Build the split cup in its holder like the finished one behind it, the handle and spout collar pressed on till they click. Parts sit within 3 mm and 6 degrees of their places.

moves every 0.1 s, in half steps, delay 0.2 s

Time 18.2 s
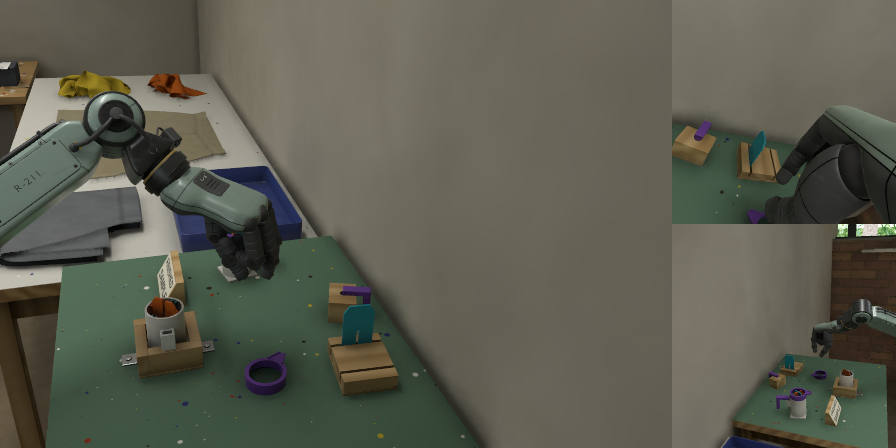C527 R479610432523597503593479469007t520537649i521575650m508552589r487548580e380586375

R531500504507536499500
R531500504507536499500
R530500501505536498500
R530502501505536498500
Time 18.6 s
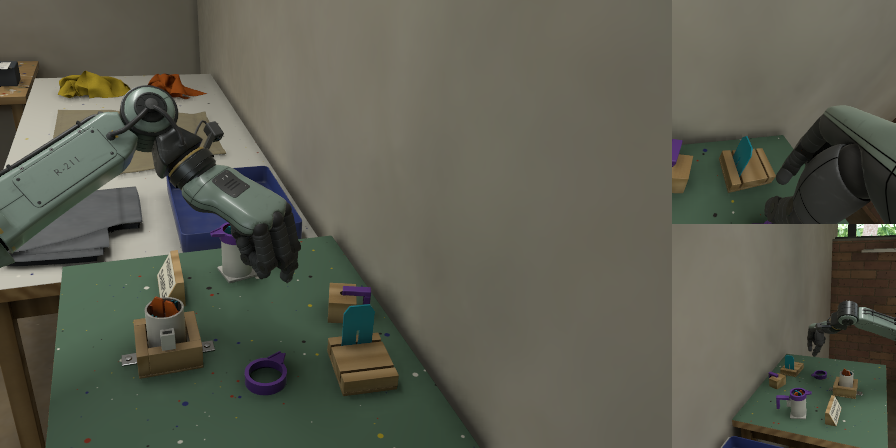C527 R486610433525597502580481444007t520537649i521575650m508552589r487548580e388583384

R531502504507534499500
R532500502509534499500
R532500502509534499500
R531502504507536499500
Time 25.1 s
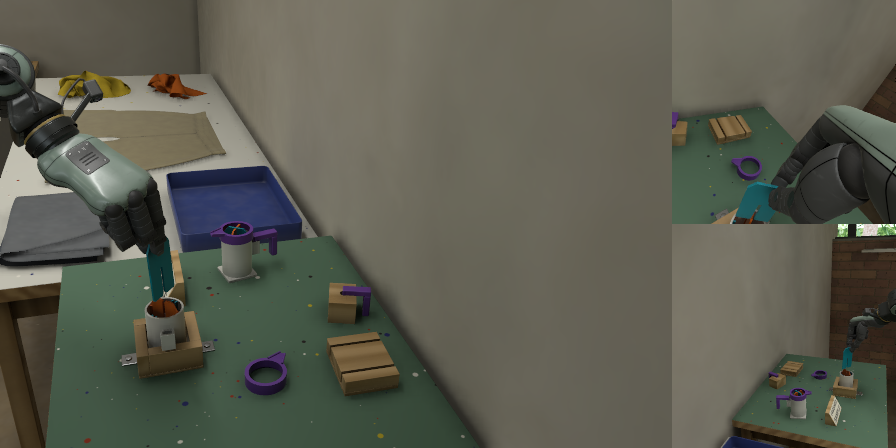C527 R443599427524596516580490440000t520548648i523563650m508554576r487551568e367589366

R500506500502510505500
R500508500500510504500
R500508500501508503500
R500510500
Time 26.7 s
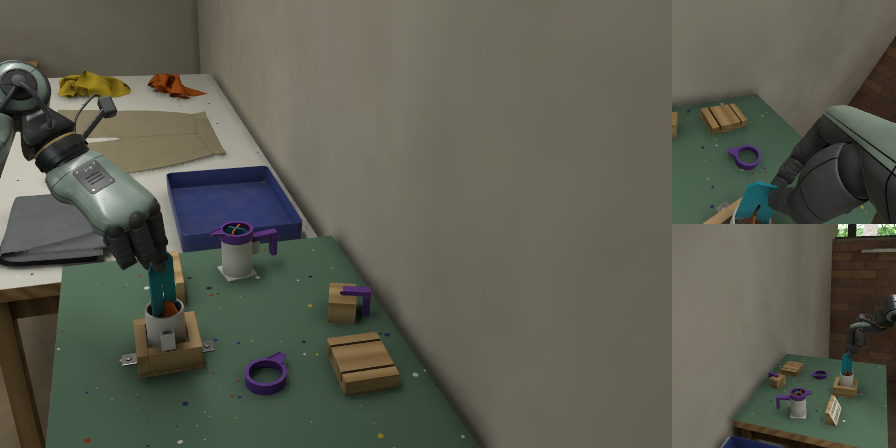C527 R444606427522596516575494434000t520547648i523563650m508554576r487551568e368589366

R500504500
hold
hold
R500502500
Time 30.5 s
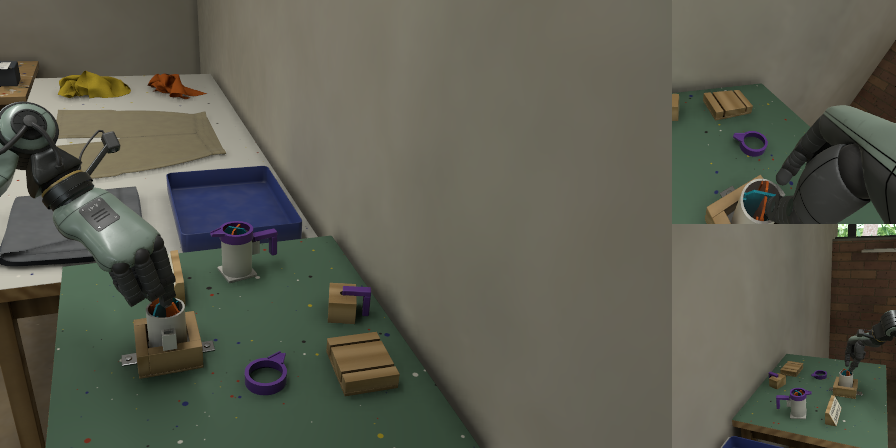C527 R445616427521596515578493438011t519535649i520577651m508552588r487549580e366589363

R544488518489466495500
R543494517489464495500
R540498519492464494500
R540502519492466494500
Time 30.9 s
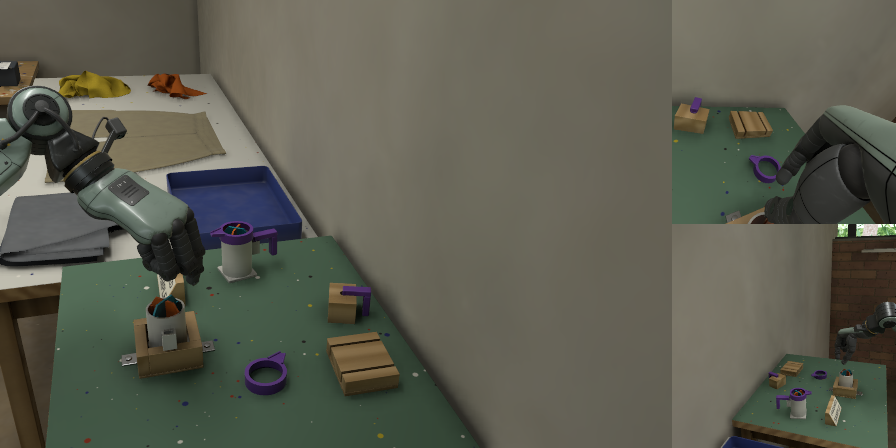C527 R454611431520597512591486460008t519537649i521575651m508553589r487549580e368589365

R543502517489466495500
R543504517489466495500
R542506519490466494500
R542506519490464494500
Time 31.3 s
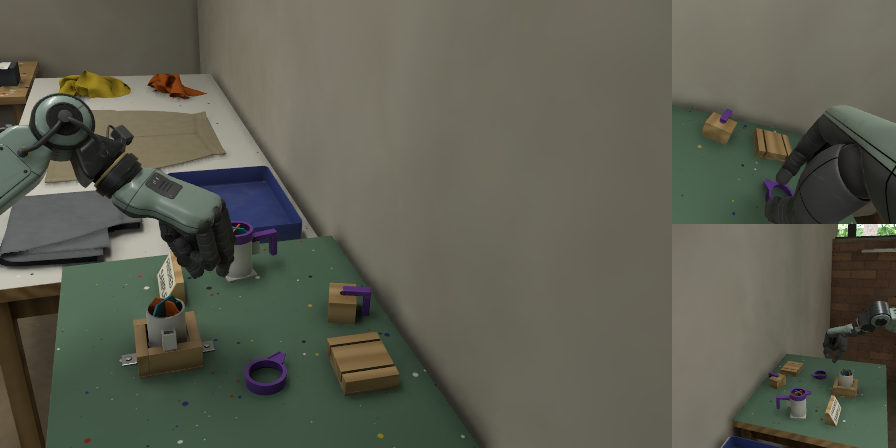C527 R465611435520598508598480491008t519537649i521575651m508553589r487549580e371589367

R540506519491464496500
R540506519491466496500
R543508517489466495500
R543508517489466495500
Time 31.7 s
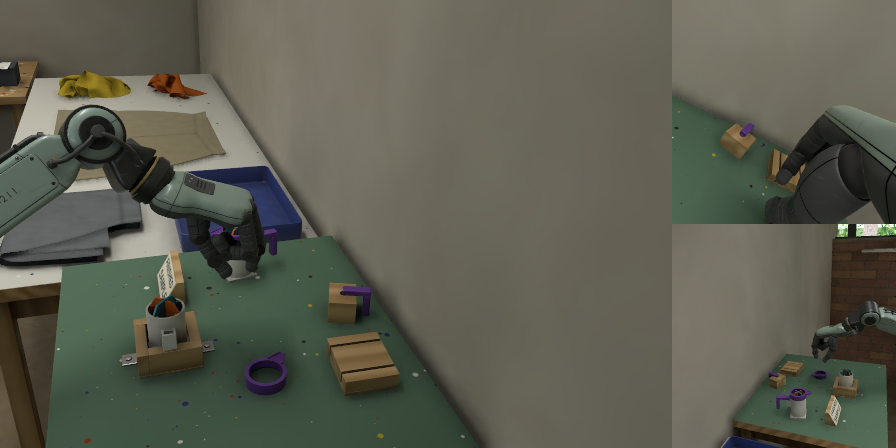C527 R474612439522597506596478519008t519537649i521575651m508553589r487549580e375588369

R542508519491466496500
R540508519491464496500
R540506519492464494500
R540508519491466496500
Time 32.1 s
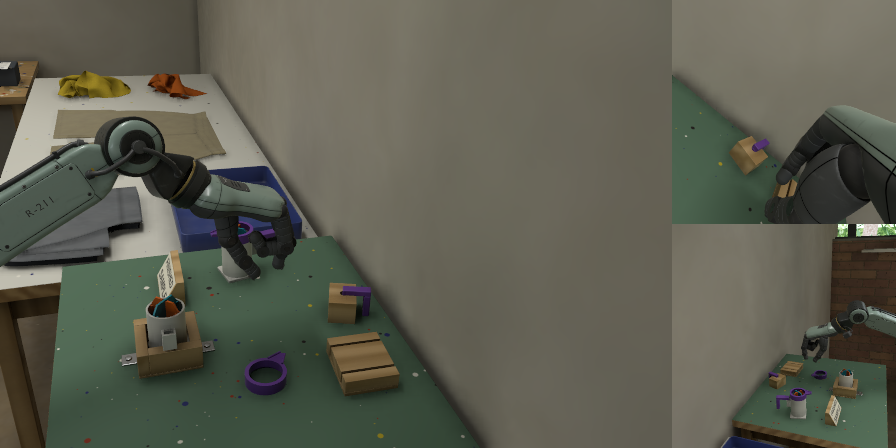C527 R483614443523597503588478542008t519537649i521575651m508553589r487549580e381587372

R542508519489466495500
R543508517489466495500
R541508517491466496500
R541506517491464496500
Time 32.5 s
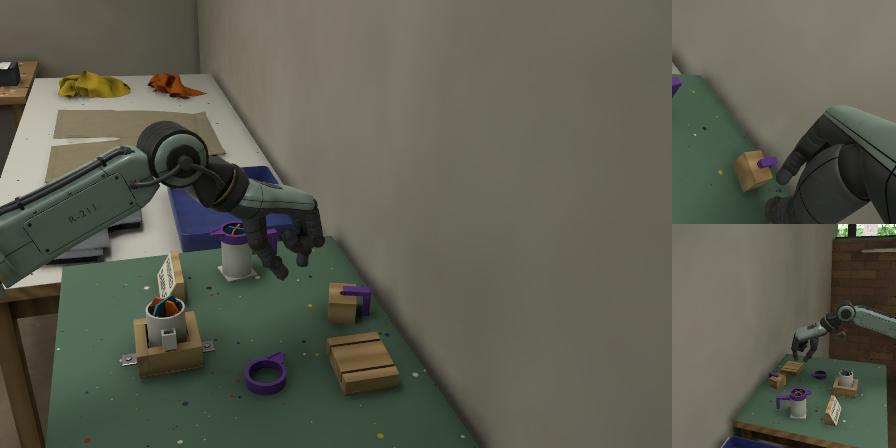C527 R492615447526597501572480566008t519537649i521575651m508553589r487549580e390584376

R541506517489464495500
R540508519489466495500
R543510517491466496500
R543508517491466496500
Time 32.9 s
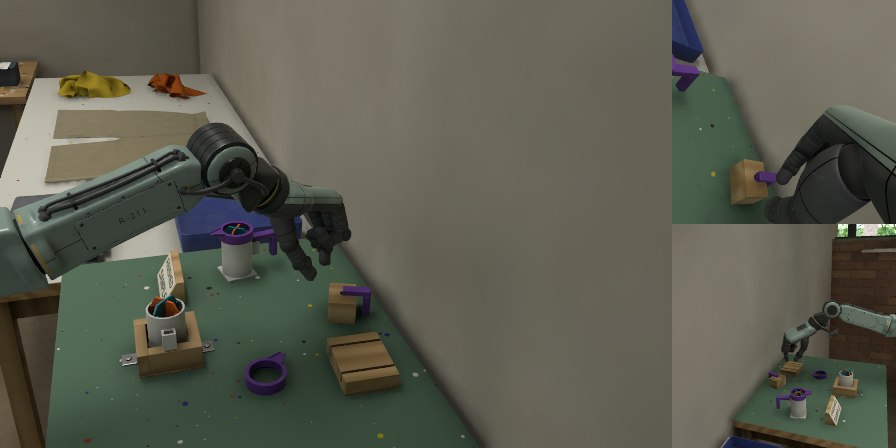C527 R501617451529596500551484584008t519537649i521575651m508553589r487549580e402579380

R541508517489466495500
R540510519489466495500
R539512516489466495500
R537512515491468496500
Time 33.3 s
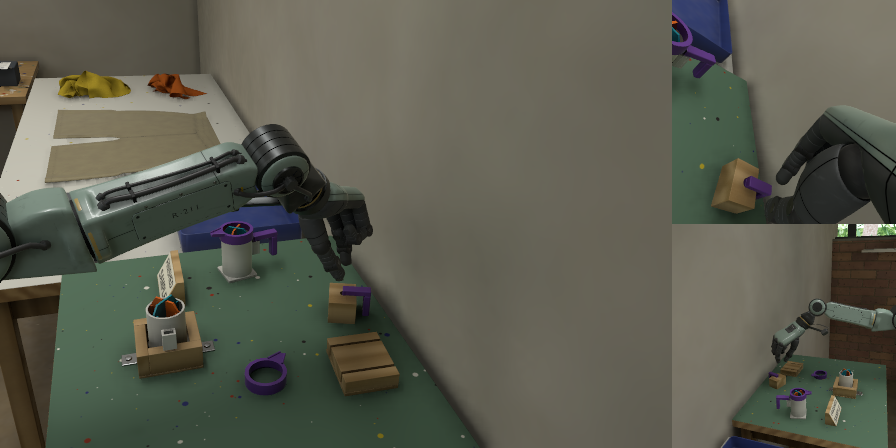C527 R511619455532595500527491596008t519537649i521575651m508553589r487549580e415571385

R531514513493474497500
R520516508494484498500
R509514504496492498500
hold
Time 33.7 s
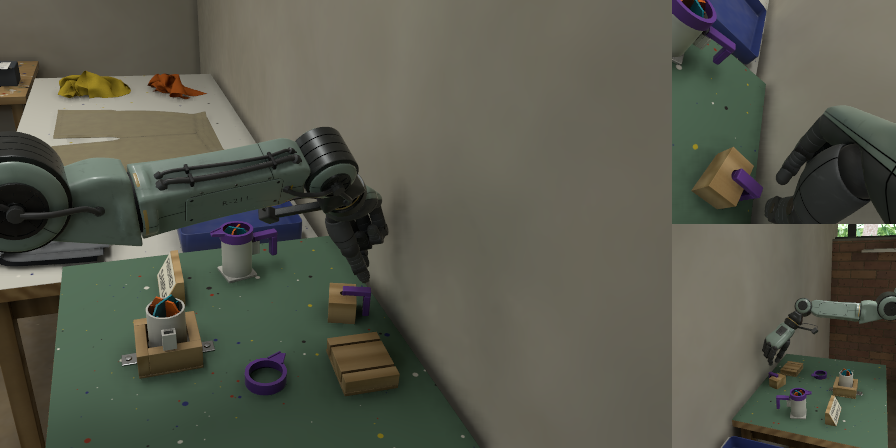C527 R519623458534594501505497600008t519537649i521575651m508553589r487549580e426561389

hold
hold
R500500500
R500508504t500498500i500502500
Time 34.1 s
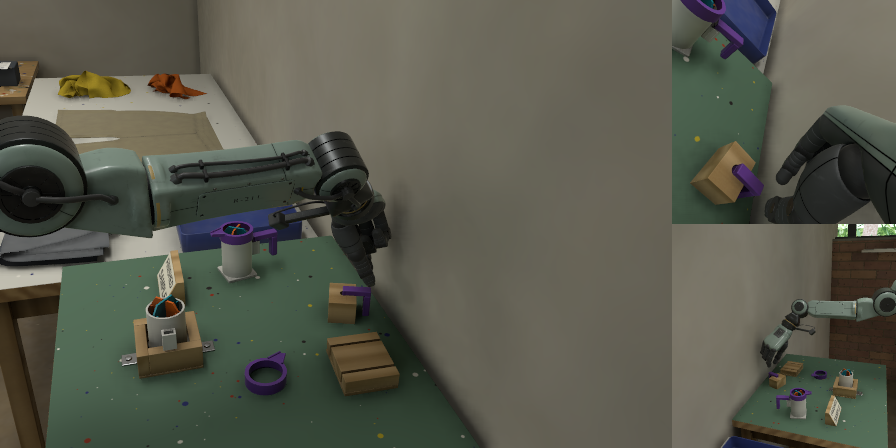C527 R519624458535594500503499600008t519537649i521575651m508553589r487549580e427560389

R498520510t500495500i499505500
R497530514t500495500i499506500
R497538512
R499538508
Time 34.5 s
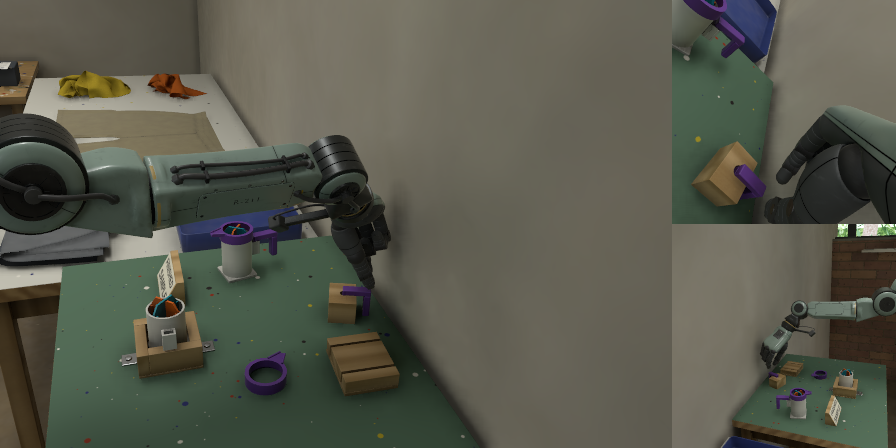C527 R519627460534594500503499600012t519534649i520578651m508553589r487549580e428559391

R499532502502500501500
R498520499
R501508498
hold
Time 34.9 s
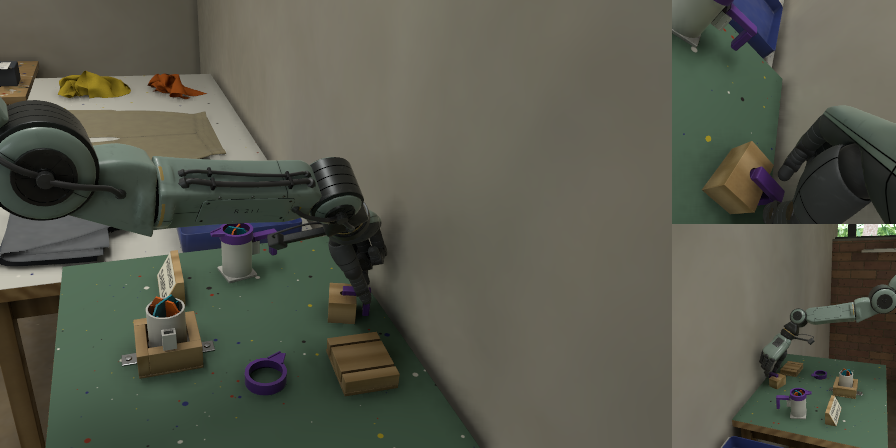C527 R519635461534594501503498600016t519532649i520581651m508553589r487549580e430556392

hold
hold
Rt501507500i501494500
Rt501508500i501493500
Ri501493500
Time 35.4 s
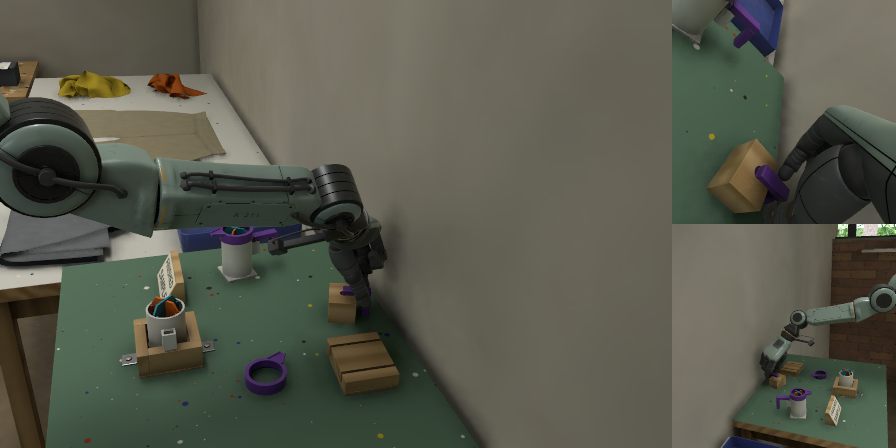C527 R519635461534594501503498600016t519532649i520581651m508553589r487549580e430556392

Rt500506499i501493499
Rt500506500i501493500
Rt499501499i500498499
Rt500508497i501492497m500499499r500500499
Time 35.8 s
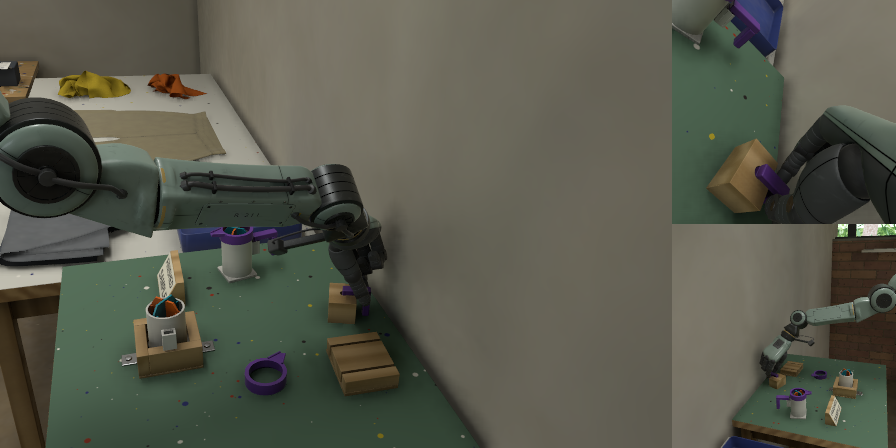C527 R519635461534594501503498600004t520540649i521573650m508553589r487549580e430556392

Rt501516494i502485494m500499496r500500496
Rt502521493i503480493
Rm500500496r500500496
R500488500m500500496r500500497
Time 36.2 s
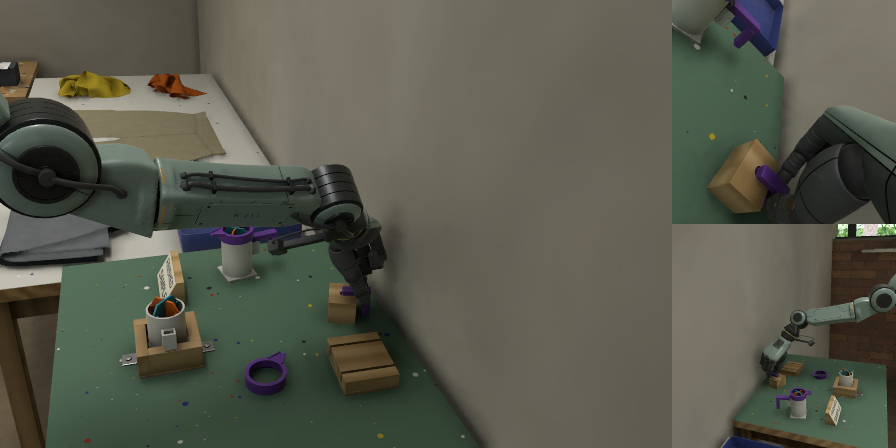C527 R519635461534594501503498600001t519542648i521571650m508552587r487549577e430556392

R500468500m500500496r500500497
R496452498500502500500m500500496r500501497
R492444494498504499500
R483448489500510500500t503519493m500500496r500501497
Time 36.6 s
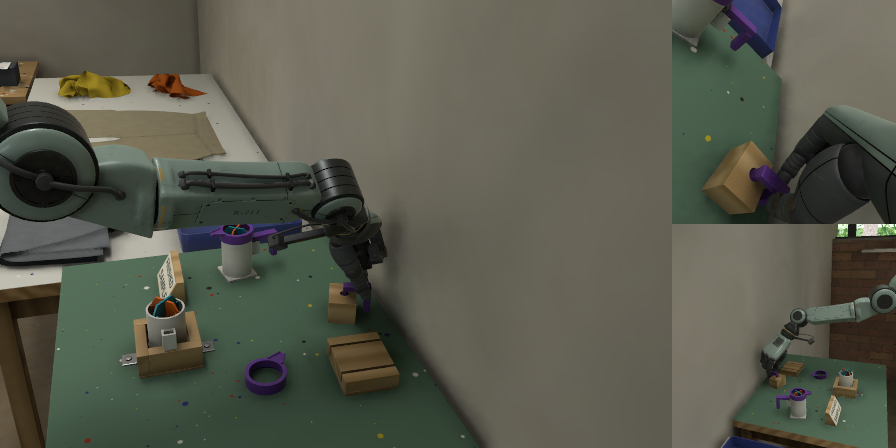C527 R519630461534594501503498600001t519542648i521571650m508552582r487549573e428559391

R472460480500516500500
R463468474500518500500m500500497r500501497
R458472472500522500500m500501498r500501497
R453476468499528502500
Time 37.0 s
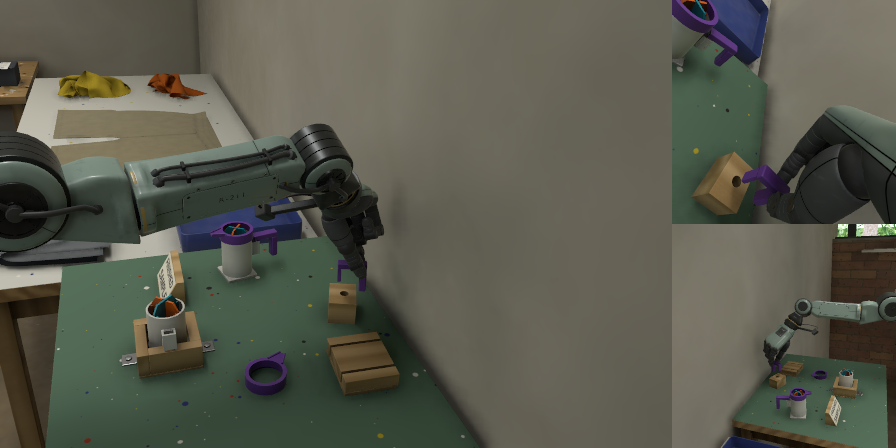C527 R514620458535594498512498599001t519542648i521571650m509552578r487550570e418568387

R446478463499530502500
R439480458498532499500
R433482453498536499500
R431482452500538500500
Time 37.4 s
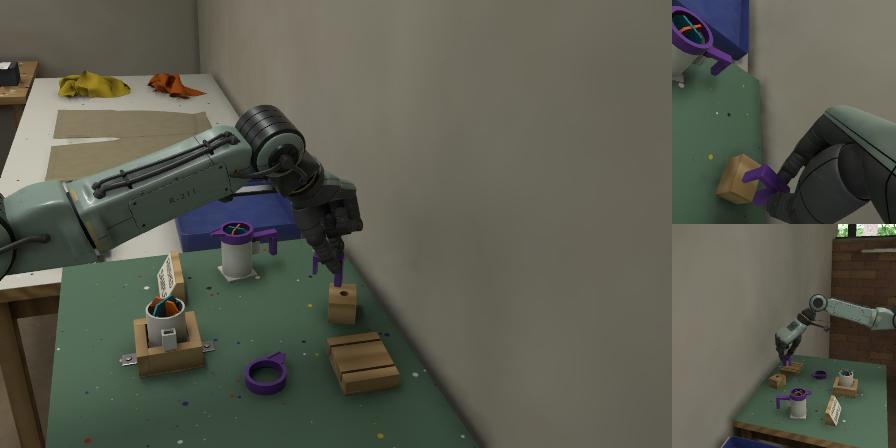C527 R503614450533594491533497595001t519542648i521571650m509553577r486551567e404578381

R431484452499540502500
R431486452497540501500
R431484452498538499500
R431484452500538500500
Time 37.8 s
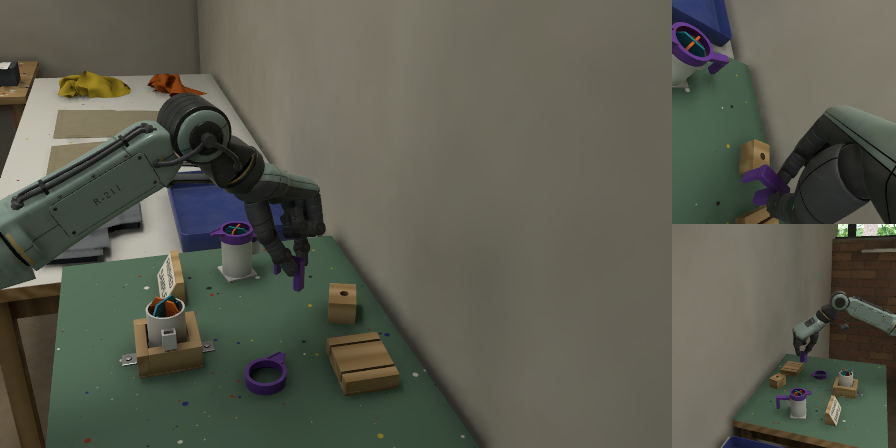C527 R487610438529594482558497581001t519542648i521571650m509553577r486551567e388585375

R431488452499538502500
R432492450497538501500
R432496450497538501500
R432506450497540501500
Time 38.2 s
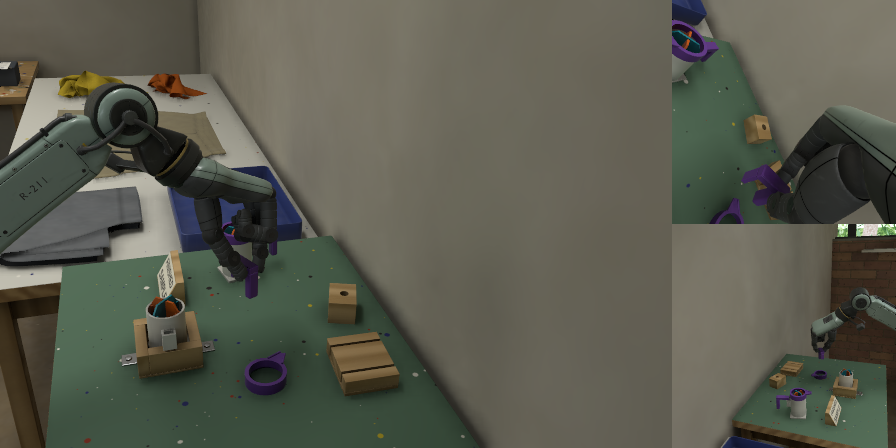C527 R470606426523594475581496558001t519542648i521571650m509553577r486551567e376588368

R435518454497538501500
R441540459499532502500
R454558466499526502500
R473556480497516501500
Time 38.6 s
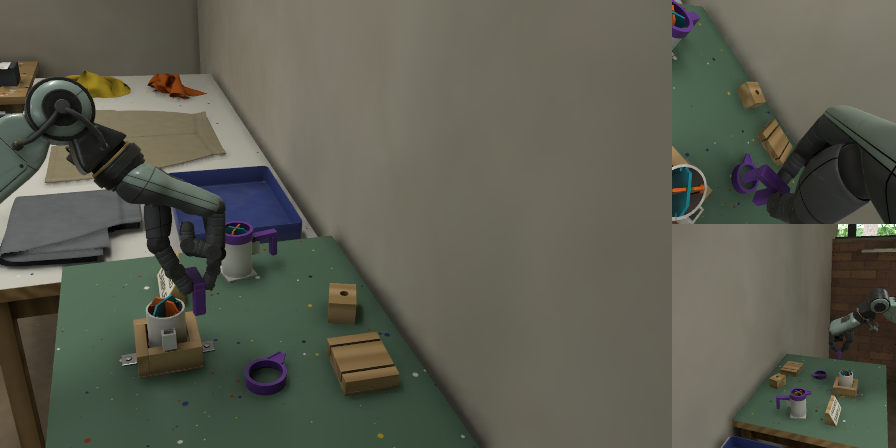C527 R455610415515594470594496534001t519542648i521571650m509553577r486551567e366589361

R490544494497506501500
R498524499
Rt504519494m500501499r500501500
hold
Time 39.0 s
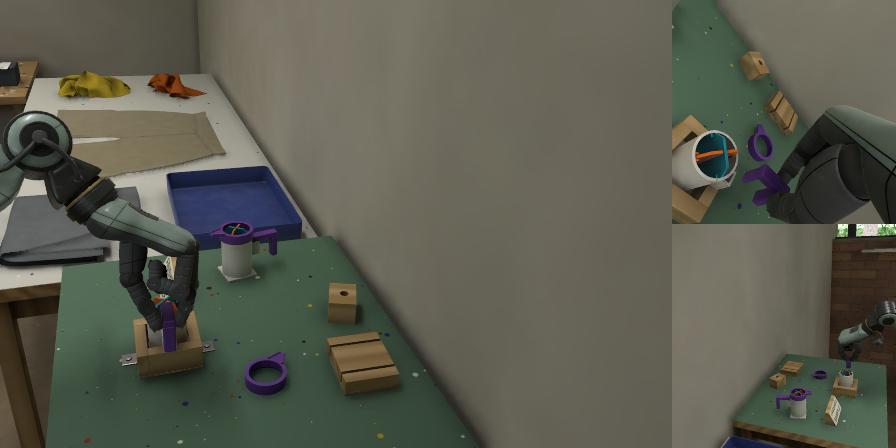C527 R451620413512594468596497527001t519542648i521571650m509553577r486551567e362590357

hold
R498504504503498499500
R499508508503498497500
R499510508503496497500
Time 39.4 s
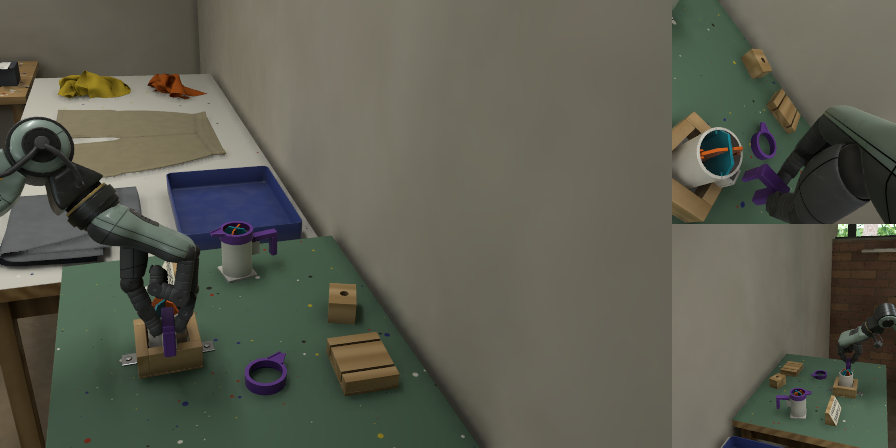C527 R451620413512594468596497527002t520542648i521571650m509554576r486552567e362590356

R498508506503496497500
R499508502
R500508500
R498506499502500501500
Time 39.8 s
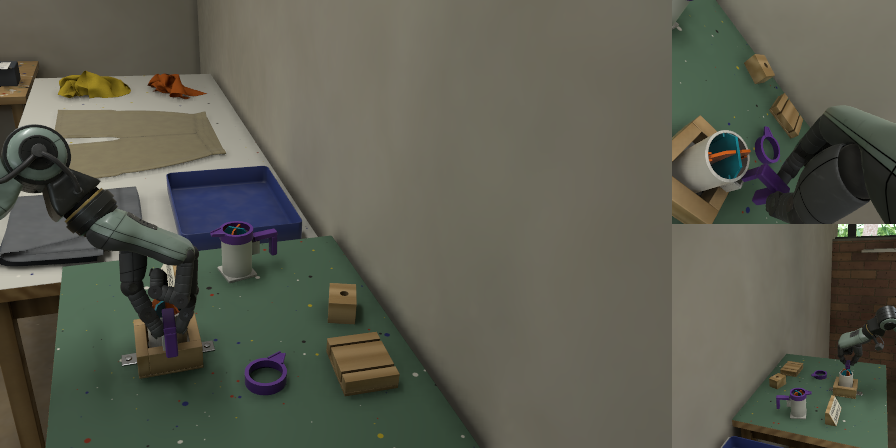C527 R451622414515594471596494529002t520542648i521571650m509554576r486552567e361590355

hold
R498502499
R498504499
R498506499
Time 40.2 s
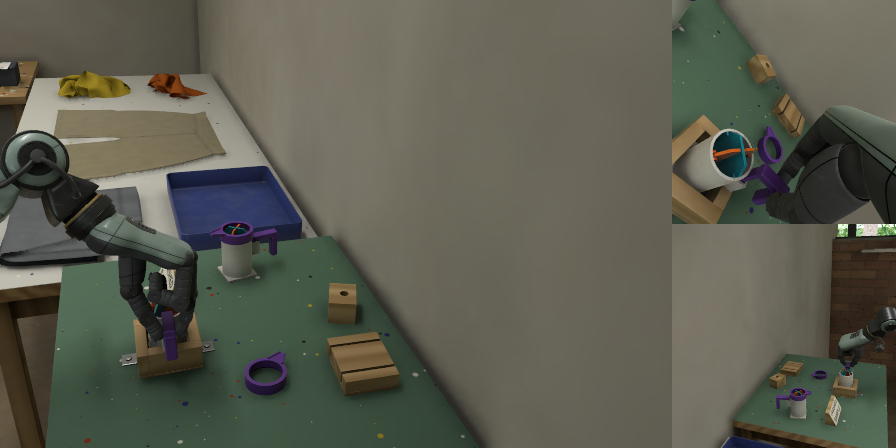C527 R451623414514595471596494529002t520542648i521571650m509554576r486552567e360589354

R499506502
R501504503
hold
hold
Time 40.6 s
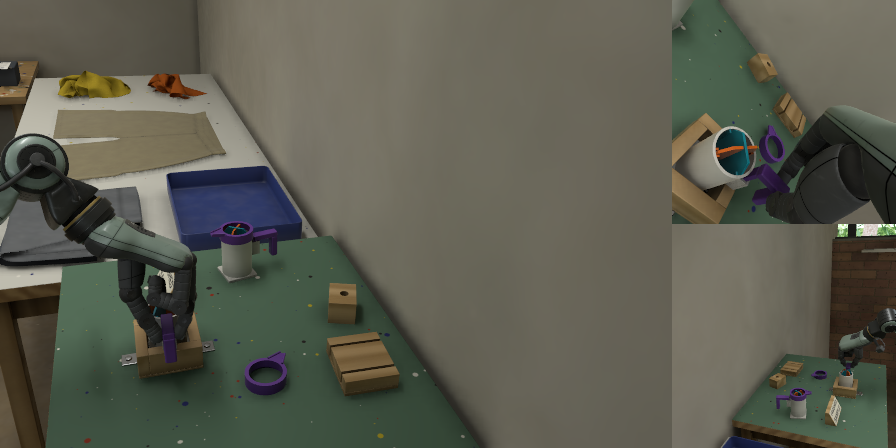C527 R451624414514595471596494529002t520542648i521571650m509554576r486552567e360589354

hold
R500508500
R500516500
R500520500
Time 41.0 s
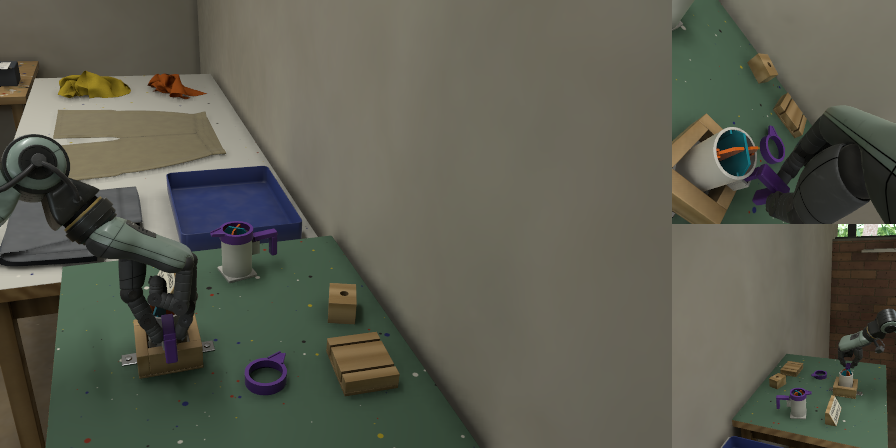C527 R451625415514595471596494529002t520542648i521571650m509554576r486552567e360589354

R500516500
R500508500
hold
hold
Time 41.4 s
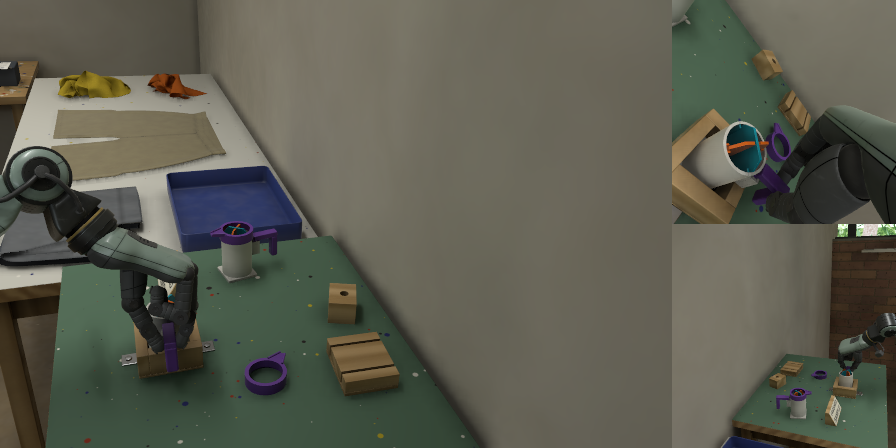C527 R451628414514595471596494529002t520542648i521571650m509554576r486552567e360589354

Rt502514496i503485495
R500494500t501505499i501495499
R500482500503500499500t500499500i500501500
R499470502508498501500
R497476501517496505500i499501500
R498486504526494506500t500500499
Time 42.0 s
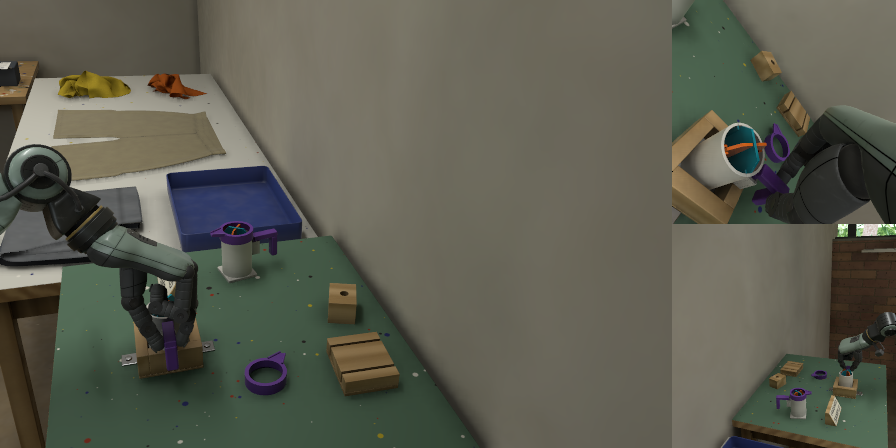C527 R451625415514596474595494529005t520540649i521573650m509554576r486552567e360589353

R498492506529494508500t500497500i499503500
R497496503529494508500t501496500i500503499
R498498504524496505500
R498498504516498502500t500499500m500498504r500498505
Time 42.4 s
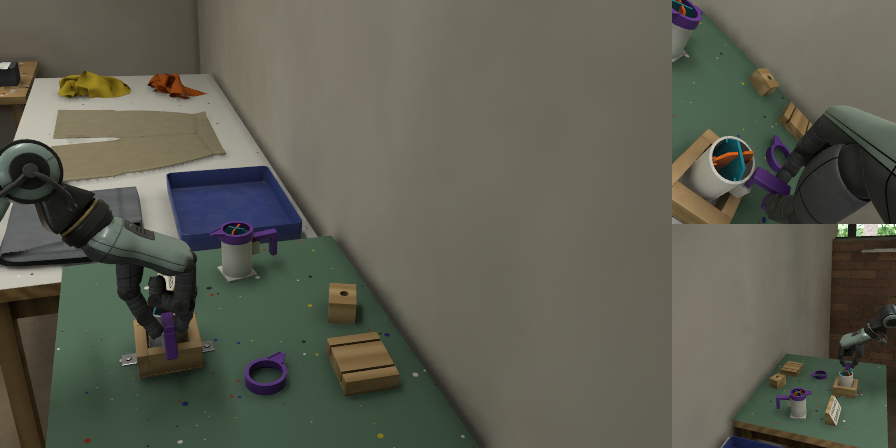C527 R450623417510599495594492532008t520538648i521575650m509554576r486552567e355589350

R499498502508498501500t499500500m500499504r500499506
Rm499500507r500499506
Rm500500505r500499506
Rm500497506r500499506
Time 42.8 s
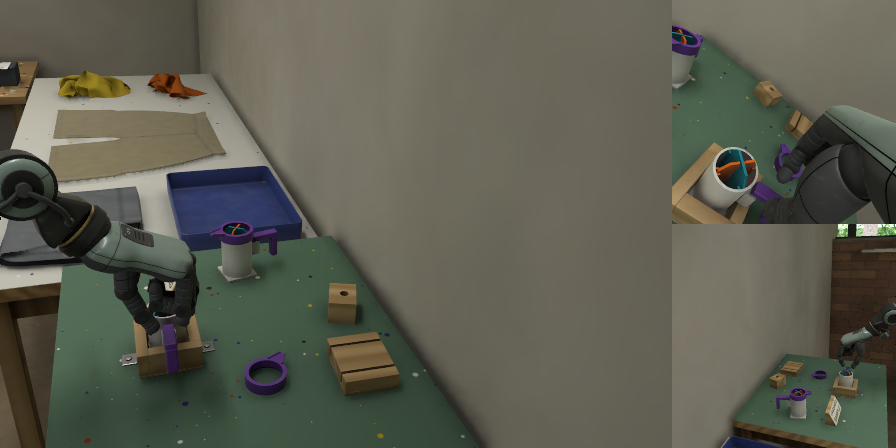C527 R450622417508600503594491533009t520536649i521577650m509553579r487550572e353589349

Rt500501500m500499507r500498505
R498500506t500505500i500497500r500499503
R496502509
R497504512i500497500
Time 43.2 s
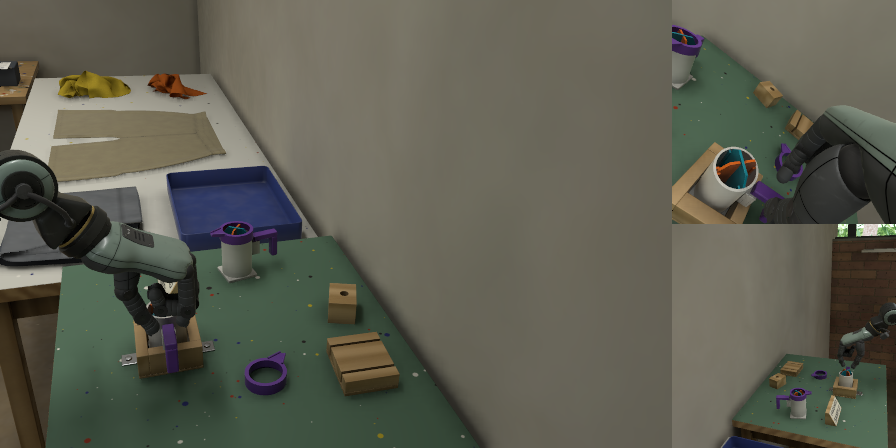C527 R450622418508600503594491533008t520537649i521577650m508551587r487549579e353589349

R497506512t499504500i500496500
R497508507t499504500
R499508502i500496500
R500510500t500504500i500496500
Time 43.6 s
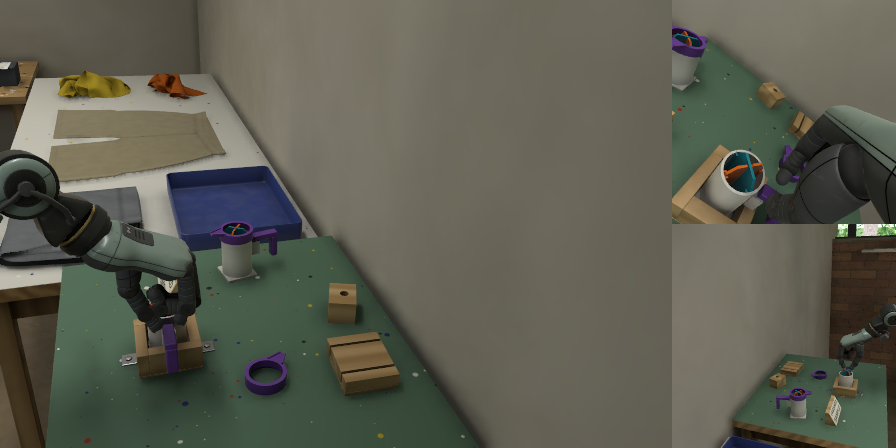C527 R449624420508600503594492533000t519543649i521572650m508552589r487548580e354589349

R500514500t500504500i500496500
R500516500t500499500i500496500
R500520500t502505498i501495498m500500499r500500499
R500526500m500500497r500500497
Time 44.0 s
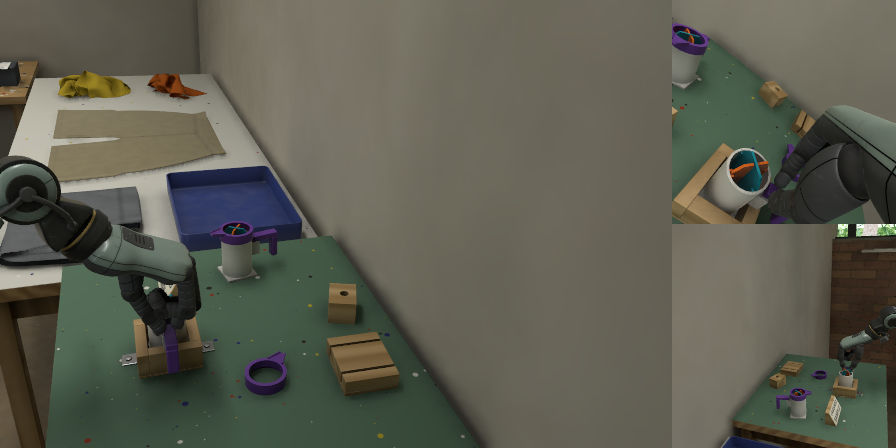C527 R449625420508600503594491533000t518546649i521569650m508552589r487548580e354589349

R500530500i501495498
R500530500m500500497r500500497
Rm500500498r500501498
hold
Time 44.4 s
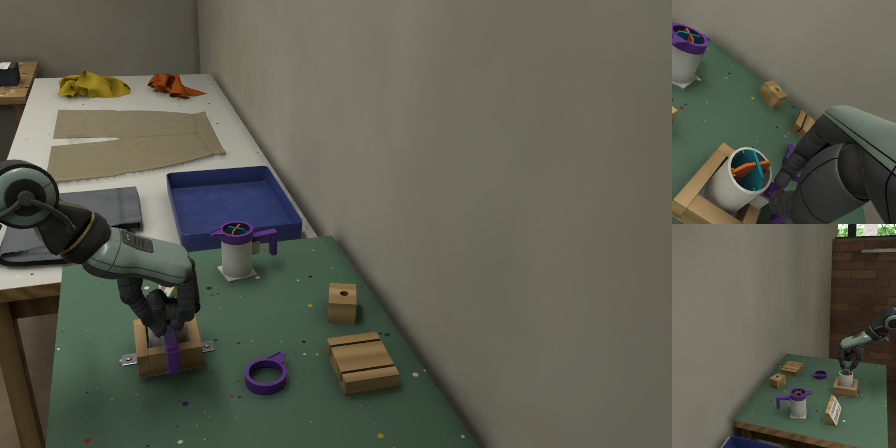C527 R449626420509600504594490533000t518545648i522569650m508552587r487548577e353589349

hold
R500510500t501503499i500498499
R500492500t500501500i500501500r500499501
R501474503t500499500
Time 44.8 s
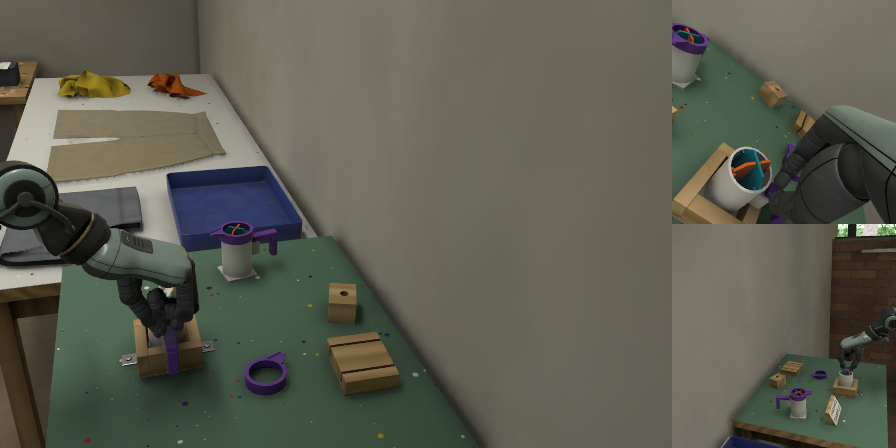C527 R449625420509600503594491533000t519546648i522569650m508553585r487549575e353589349

R504454500500502500500t500498500
R524446495499512502500t500494500i499505500m500500502r500500501
R551450493500522504500t501490501i499508501m500500503r500500502
R573474491500528506500t501488501i499511500r500500503
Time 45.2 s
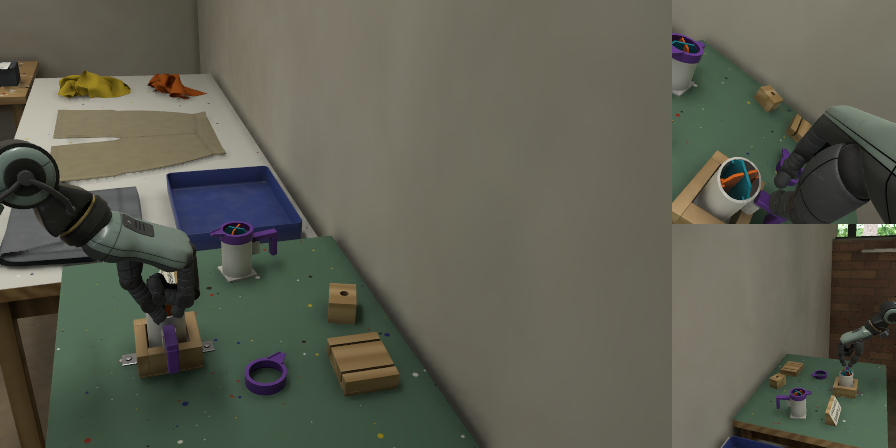C527 R452616419507600503596492527000t518543648i521571650m508552586r487548577e357589352

R583500489498534506500t501487501i499512500m500500502
R585518487498536506500t500488500i498512500m500500502
R583528489500536506500t500488500i499512500r500500501
R572542488498532504500t500488500i499511500
